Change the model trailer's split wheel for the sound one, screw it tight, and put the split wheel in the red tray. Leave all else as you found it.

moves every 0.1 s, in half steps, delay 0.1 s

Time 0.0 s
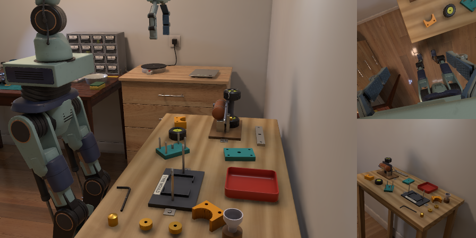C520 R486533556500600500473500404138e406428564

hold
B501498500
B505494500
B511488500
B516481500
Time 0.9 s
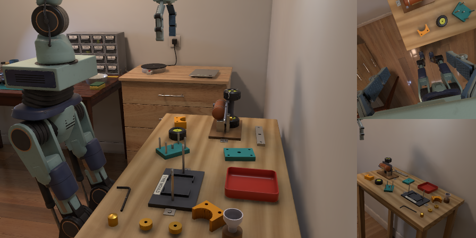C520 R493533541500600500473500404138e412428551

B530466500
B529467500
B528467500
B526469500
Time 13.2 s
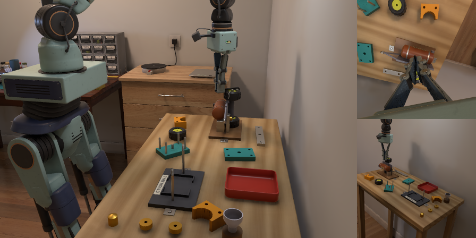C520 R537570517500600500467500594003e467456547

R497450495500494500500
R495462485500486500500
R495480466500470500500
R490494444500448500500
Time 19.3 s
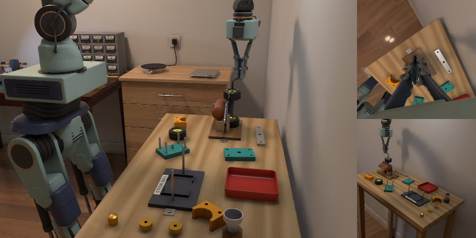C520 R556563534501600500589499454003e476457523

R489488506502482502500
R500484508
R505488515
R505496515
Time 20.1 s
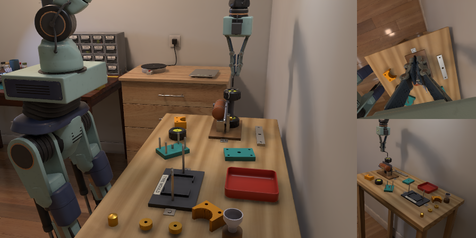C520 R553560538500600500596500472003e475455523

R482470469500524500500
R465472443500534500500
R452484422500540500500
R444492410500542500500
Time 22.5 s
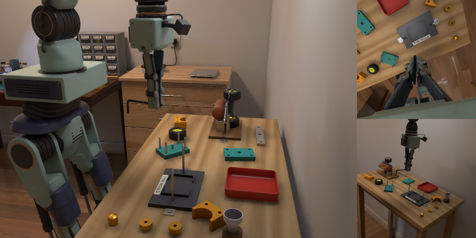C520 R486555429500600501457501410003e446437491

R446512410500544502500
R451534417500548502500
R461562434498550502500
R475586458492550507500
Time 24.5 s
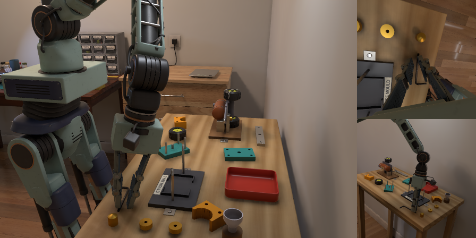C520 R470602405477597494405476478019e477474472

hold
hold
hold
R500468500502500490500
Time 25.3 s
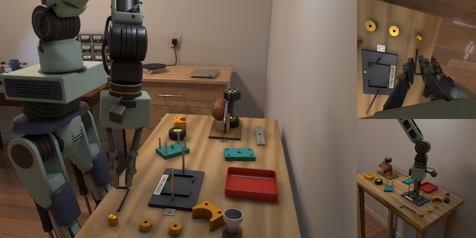C520 R470586405492600498404492475014e466461472

R516392520505490489500
R531414546503490497500
R546440568502488500500
R557470584502490500500
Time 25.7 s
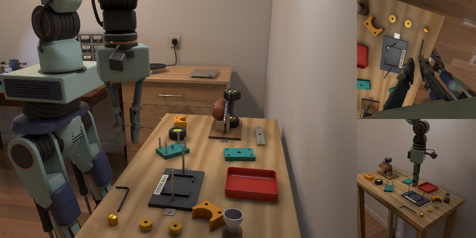C520 R475565412500600500406500467014e455446480

R562490591502490500500e505482561
R563498594500490500500
R565500596500492500500
R561500593502492500500
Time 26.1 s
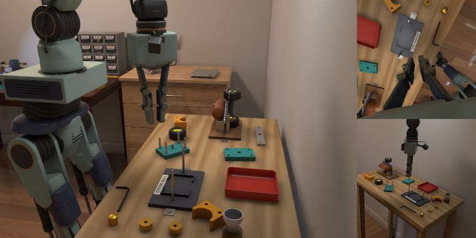C520 R489562432500600499408500460014e454441493

R564500592502490500500
R565500594500490500500
R565500594500492500500
R563500594502492500500
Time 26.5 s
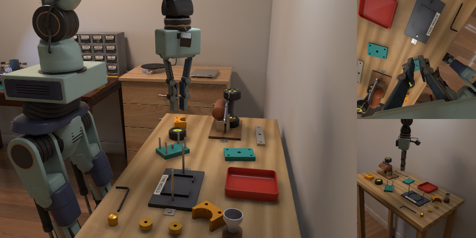C520 R503562452500600499411500453014e455440503

R563500594502490500500
R565500596500490498500
R563500596500492498500
R561500593502492500500
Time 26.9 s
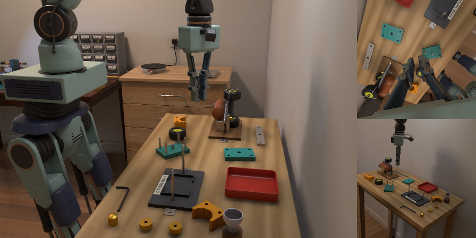C520 R517562473500600499415500448014e457440512

R563500594502490500500
R564500592500490498500
R562502591500492498500e525522542
R563502594500492498500
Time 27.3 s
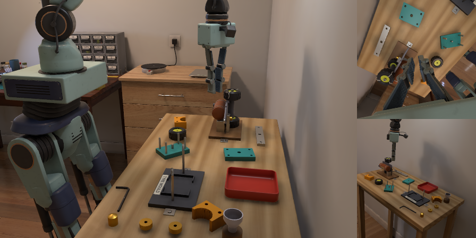C520 R531562493500600500419500442014e462444520

R562502591500490500500
R557502584502492500500
R548506572502494498500
R531514546500494498500
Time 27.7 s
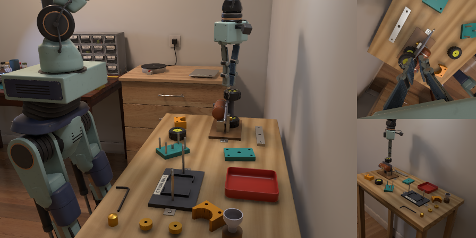C520 R544563513499600500422499437014e468450529

R516520522
R505524507
R502524500
R500516498
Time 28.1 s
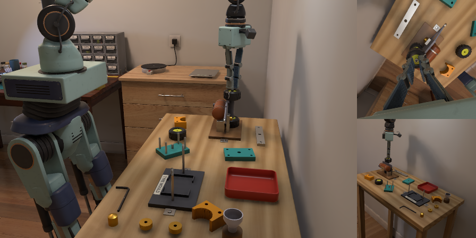C520 R547567517500600500424500435014e472454531

hold
hold
R500504498500498500493
R500504498500498500493
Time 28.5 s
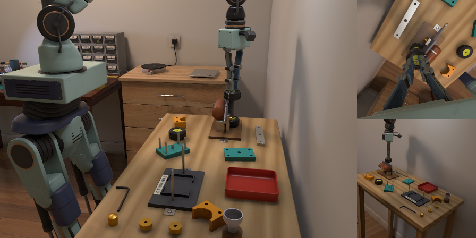C520 R547568517500600500424500435014e472455531

R498502500500500500500
R498502500
R498502500500474500500
R498502500500426500500
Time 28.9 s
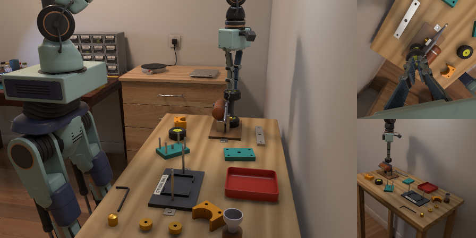C520 R547568517500600500426500433008e472454531

R498502500500394500500
R498502500500384500500
R498502500500380502500
R498502500500380502500
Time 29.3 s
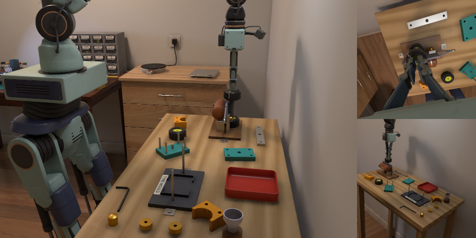C520 R548568517501600500495500400008e472453525

R498502500500382500500
R498502500500380500500e501498469
R498502498500384500500
R498502498500384502500
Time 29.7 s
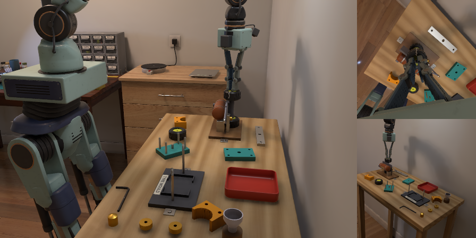C520 R547568518501600500575499434008e472452518

R500500498500382502500
R500502498500382500500
R500500498502384500500
R500500498500382500500
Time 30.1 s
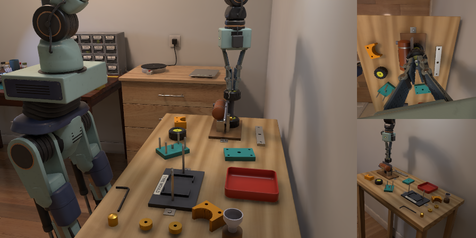C520 R547568518500600500598500518008e473453510

R500500498500384498500e500504471
R502500498500382498500
R502500498500380500500
R502498498500382500500
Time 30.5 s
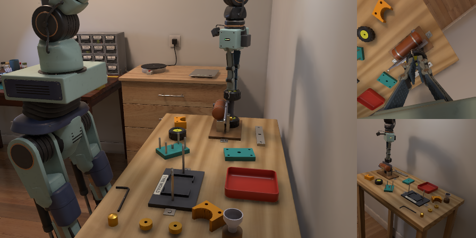C520 R547568517500600500548500588008e473454503

R502498498500410498505
R502498498500456498500
hold
hold
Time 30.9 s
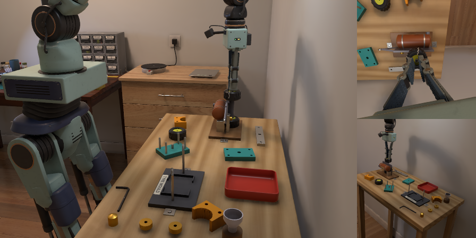C520 R547568517500600500497500600013e473455497

R500498500500528500504
R500496500502576500500
R500496502502606500500
R500498502500618502500
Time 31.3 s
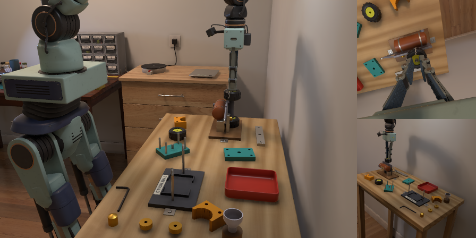C520 R547568517500600500534499594017e473455499

R500498502500618502500
R502500500500618500500
R500500500500618500500
R500500500500620500500e499494543
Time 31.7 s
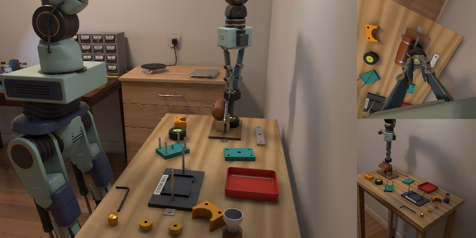C520 R547568517500600500595500533017e473453506

R500500500500618500500
R500500500500620502500
R500502500500618502500
R500502500500618500500
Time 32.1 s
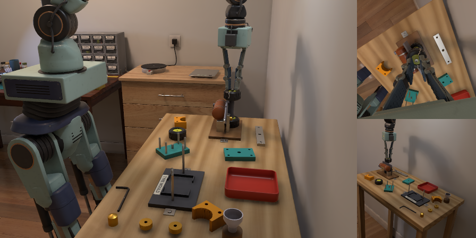C520 R547567517500600500585500447017e472452514

R500500500500620500500
R500500500500620500500
R500502500500616502500
R498500500500618502500
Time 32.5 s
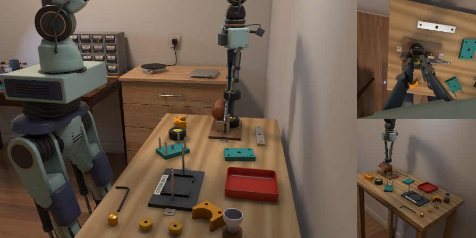C520 R547568517500600500511500401017e472452521

R500500500500618500500
R500500500500616500500
R500500500500618502500
R500502500500620502500e501512543
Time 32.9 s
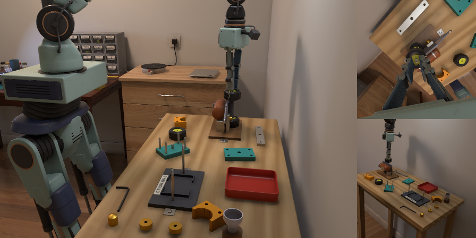C520 R547567517500600501429500429017e472453528

R500502500498618500500
R500500500498618500500
R498500498500618500500
R500500498500616500500
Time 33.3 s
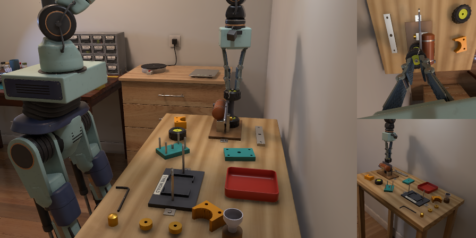C520 R547568517500600500401500512017e472456537

R500502500500618500500
R500502502500618500500
R498502500500618500496
R498506498500618502500
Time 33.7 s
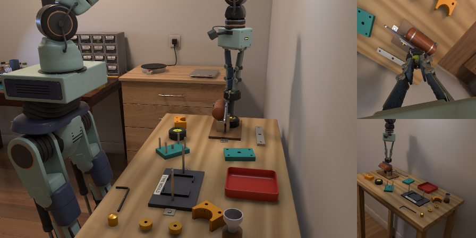C520 R547568517500600501447500585017e472459544

R500506500498592502500
R502504500498544500500e502514521
hold
hold
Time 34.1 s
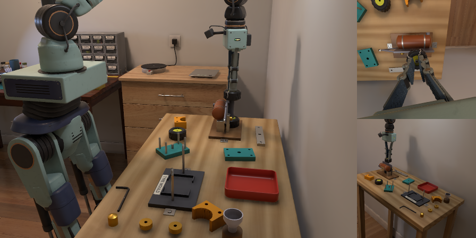C520 R547568517500600500498500600013e473463550

hold
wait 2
R502504500500498500494
hold
R500504500500498500497
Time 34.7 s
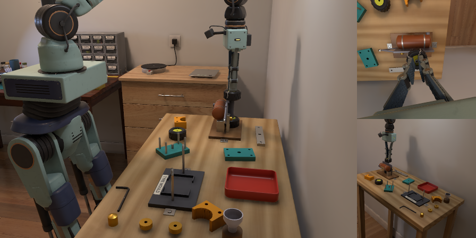C520 R547568518500600500498500600009e473464550

R500502498500498500497
R500502498500472500500
R500502498500424500500
R500500498500392500500
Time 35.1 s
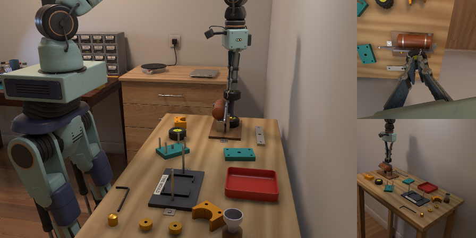C520 R547568518500600500482500598008e473463549

R500500498500382500500
R500500498500382500500
R500500500500380500500
R500500500500384500500
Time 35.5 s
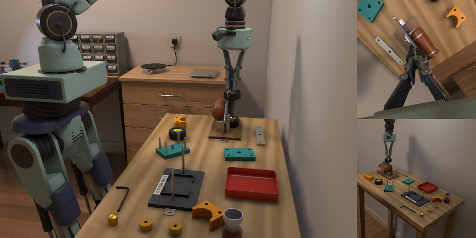C520 R547568518500600500412500548008e472458542

R500500500502382500500e501490469
R500500500502380500500
R500500500500382500500
R500500500500382500500
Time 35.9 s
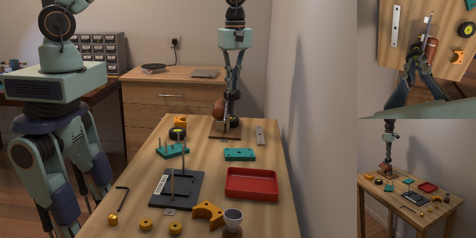C520 R547568517500600500408500462008e472455535

R500500500500382500500
R500500500500382500500
R500500500500382500500
R500500500500380500500
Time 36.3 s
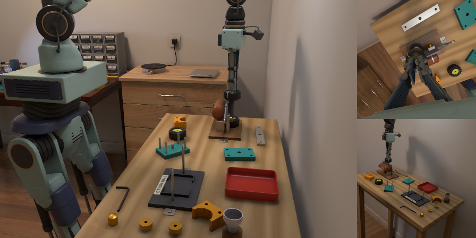C520 R547568517500600500473500404008e472453527

R500500500500382500500
R500500500500382500500
R500500500500384500500
R500500500500382500500
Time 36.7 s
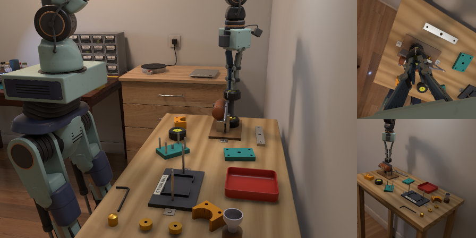C520 R547568517501600500558499419008e472452519

R500500500500382500500e502502472
R500500500500382500500
R502500500500384500500
R502500500500382500500
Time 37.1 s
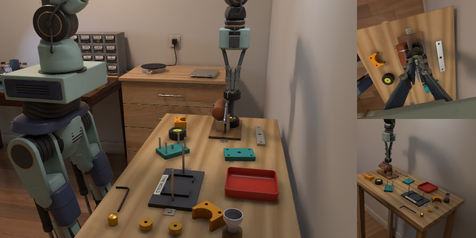C520 R547568517500600500600500494008e472452512

R502500500500382500500
R502500500500380500500
R502500500500380500500
R502500500500384498500
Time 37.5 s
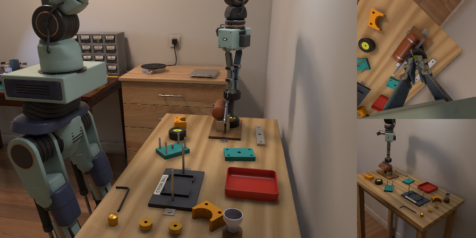C520 R547568517500600500567500575008e473454504

R502498500502382498500
R502498500502410500506
R502498500500456500500e501502494
hold
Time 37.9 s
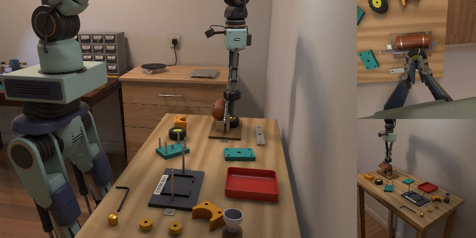C520 R547568517500600500499500600011e474456497

hold
R498500500500528500503
R500498500500574500500
R500496502500606500500
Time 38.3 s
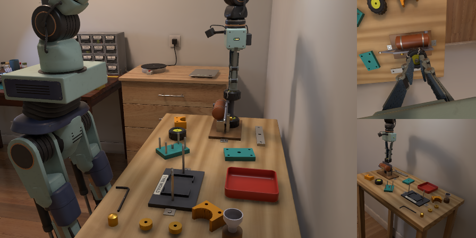C520 R547568517500600500514500599017e473455498

R500498500500616500500
R500500500500620500500
R500502500500616500500
R500500500500618500500
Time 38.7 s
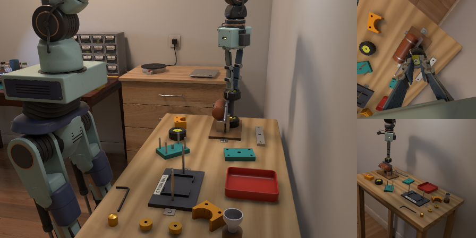C520 R547568517500600500585500552017e473453505

R500500500500616500500
R500500500500618500500
R500500500500618500500
R500500500500620500500
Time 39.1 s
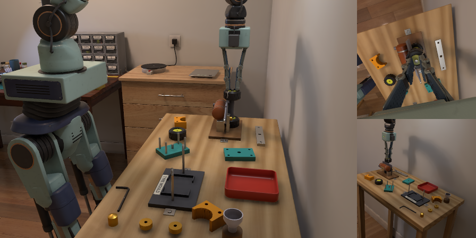C520 R547568517500600500594500467017e472452512

R498502500500618500500e500502539
R498502500500618502500
R500500500500618500500
R500500498500616500500
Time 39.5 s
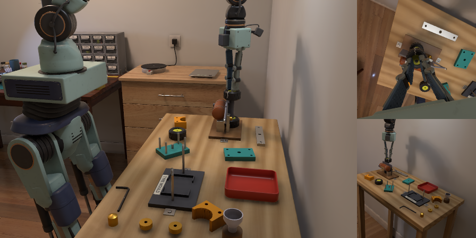C520 R547568517500600500532500405017e472452520

R500500500500616500500
R500500500500618500500
R500500500500618500500
R500502500500618500500
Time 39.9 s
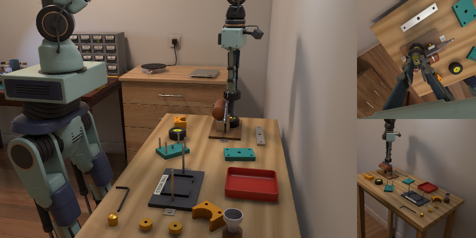C520 R547568517500600500446500416017e472453527

R500502500500618500500e501512541
R500500500500616500500
R500500500500618500500
R498500500500618500500
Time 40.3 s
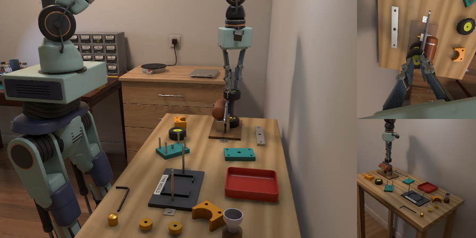C520 R547568517500600500401500490017e472455535

R500500500500616500500
R500500500500618502500
R500502500500620502500
R500502500500620500497
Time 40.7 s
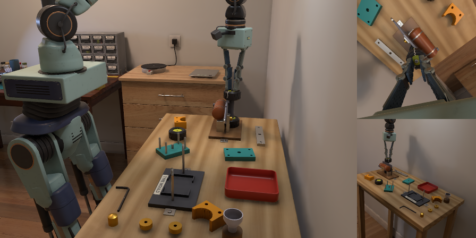C520 R547568517500600500430500571017e472459542

R500504500498618500500
R500506498498592500500e503522533
R500504500500542500500
R500502500500510500500
